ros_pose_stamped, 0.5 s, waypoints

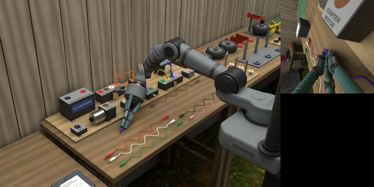R 568 300 22, -32 77 -56, 91 8 -41, 9. Base. Camera -401 1159 937, 61 -61 -50, -70 -71 1
pose: {position: {x: 0.5680, y: 0.3003, z: 0.0217}, orientation: {x: -0.661, y: -0.585, z: -0.151, w: 0.445}}
gripper: {position: 0.0087}
base: {forward: 0.0000, left: 0.0000, turn_left: 0.000}

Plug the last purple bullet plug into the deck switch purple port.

pose: {position: {x: 0.5809, y: 0.2835, z: 0.0772}, orientation: {x: -0.641, y: -0.689, z: -0.134, w: 0.312}}
gripper: {position: 0.0000}
base: {forward: 0.0000, left: -0.0001, turn_left: 0.000}
